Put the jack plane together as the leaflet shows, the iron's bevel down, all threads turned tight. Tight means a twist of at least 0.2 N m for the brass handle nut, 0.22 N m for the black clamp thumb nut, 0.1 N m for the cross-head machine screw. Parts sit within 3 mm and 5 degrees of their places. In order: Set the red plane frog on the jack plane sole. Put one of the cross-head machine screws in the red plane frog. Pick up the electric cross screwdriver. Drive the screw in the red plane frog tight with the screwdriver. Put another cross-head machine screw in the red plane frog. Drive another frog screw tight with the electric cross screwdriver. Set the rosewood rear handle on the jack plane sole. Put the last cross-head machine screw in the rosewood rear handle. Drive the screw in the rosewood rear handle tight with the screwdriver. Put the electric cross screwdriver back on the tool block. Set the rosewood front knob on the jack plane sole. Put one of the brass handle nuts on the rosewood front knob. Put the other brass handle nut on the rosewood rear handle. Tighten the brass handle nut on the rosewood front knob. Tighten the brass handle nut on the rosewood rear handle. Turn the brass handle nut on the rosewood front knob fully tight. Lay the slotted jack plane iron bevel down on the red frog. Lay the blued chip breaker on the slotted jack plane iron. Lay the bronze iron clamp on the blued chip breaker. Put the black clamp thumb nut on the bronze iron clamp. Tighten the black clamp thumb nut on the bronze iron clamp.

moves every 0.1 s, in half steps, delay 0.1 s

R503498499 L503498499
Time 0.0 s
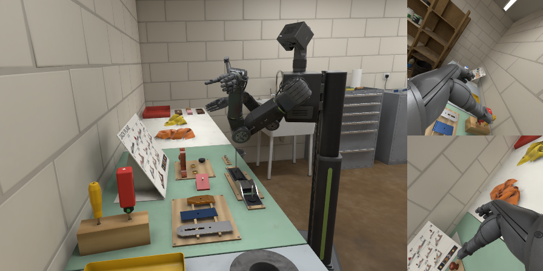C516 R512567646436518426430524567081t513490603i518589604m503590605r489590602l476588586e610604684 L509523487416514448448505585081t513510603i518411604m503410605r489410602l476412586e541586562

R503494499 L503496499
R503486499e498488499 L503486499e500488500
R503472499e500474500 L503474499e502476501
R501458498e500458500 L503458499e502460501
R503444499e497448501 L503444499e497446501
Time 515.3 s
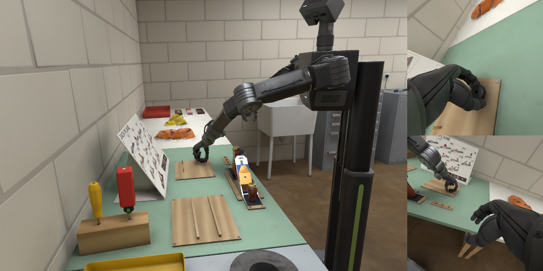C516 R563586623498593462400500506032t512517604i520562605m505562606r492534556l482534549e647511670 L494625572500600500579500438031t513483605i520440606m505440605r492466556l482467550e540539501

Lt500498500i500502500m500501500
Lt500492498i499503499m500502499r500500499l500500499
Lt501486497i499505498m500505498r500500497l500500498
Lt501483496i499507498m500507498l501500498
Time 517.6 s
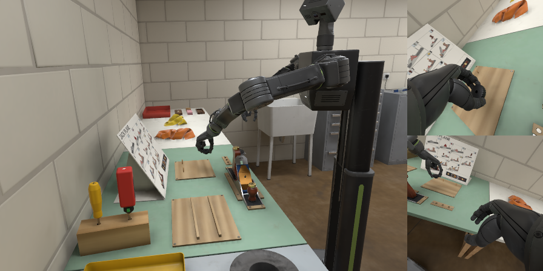C516 R563586623498593462400500506032t512517604i520562605m505562606r492534556l482534549e647511670 L501604544504598518590504456027t513481605i520442605m504442605r491465547l482465543e545530458

L542478351527462489500e592498359
L543480350527462489500e602494369
L544482351527462489500e613492379
L546482352527462489500e618486392
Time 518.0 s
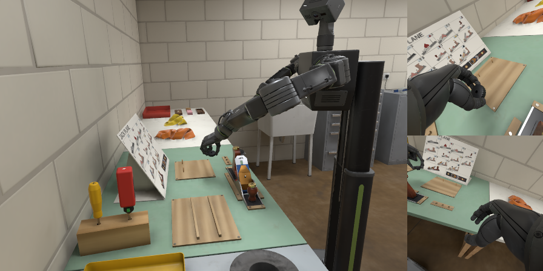C516 R563586623498593462400500506032t512517604i520562605m505562606r492534556l482534549e647511670 L507600522503594533597505477027t513481605i520442605m504442605r491465547l482465543e561530436

L546486362527462489500e617482408
L549490373525462488500
L552496393525460485500
L556502412524460483500
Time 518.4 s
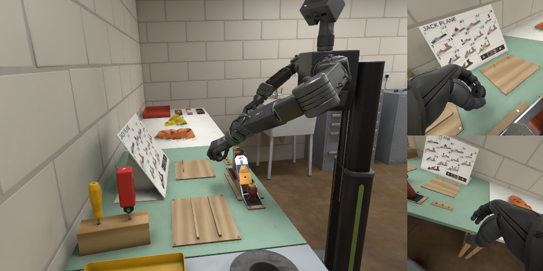C516 R563586623498593462400500506032t512517604i520562605m505562606r492534556l482534549e646512670 L514597501500588547600501498027t513481605i520442605m504442605r491465547l482465543e579527423

L561510435524460480500t500484496m501508497r500499499
L566516453523460477500
L567522466523460477500
L568524472521460476500
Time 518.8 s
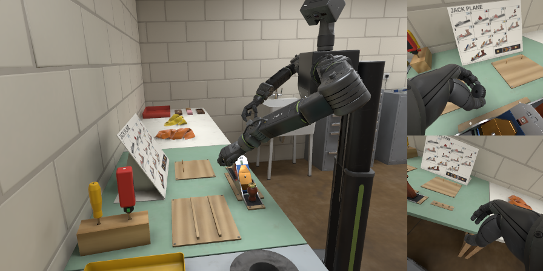C516 R563586623498593462400500506032t512517604i520562605m505562606r492534556l482534549e646512670 L523599490497582558597489520027t513481605i520442605m506442605r491464547l482465543e590525418

L570524473521462476500
L567524476521462476500
L561526482520466478500
L550526491517470483500
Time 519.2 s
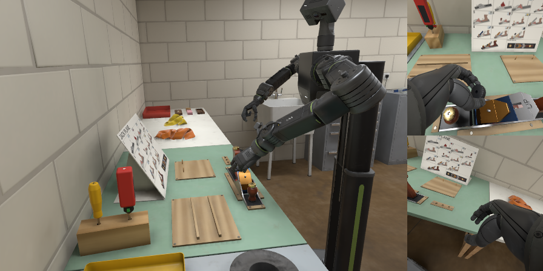C516 R563586623498593462400500506032t512517604i520562605m505562606r492534556l482534549e646512670 L533602487494575566589473538027t513481605i520442605m506442605r491464547l482465543e596523416

L534526504511480488500
L518524512
L508518513
hold
